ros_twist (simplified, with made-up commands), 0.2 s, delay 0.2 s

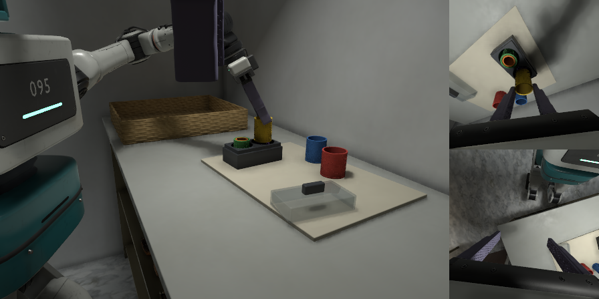R 399 -187 1084, 0 0 -100, 0 100 0, 128. L 504 390 907, 47 4 -88, -8 100 0, 47. Base. Camera 420 -449 1094, -2 95 -31, 100 2 -1

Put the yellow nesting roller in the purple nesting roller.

right_twist: {linear: {x: 0.000, y: 0.000, z: 0.000}, angular: {x: 0.00, y: 0.00, z: 0.00}}
right_gripper: {position: 0.128}
left_twist: {linear: {x: 0.000, y: -0.001, z: -0.087}, angular: {x: 0.00, y: 0.00, z: 0.00}}
left_gripper: {position: 0.042}
cmd_vel: {linear: {x: 0.000, y: 0.000}, angular: {z: 0.00}}
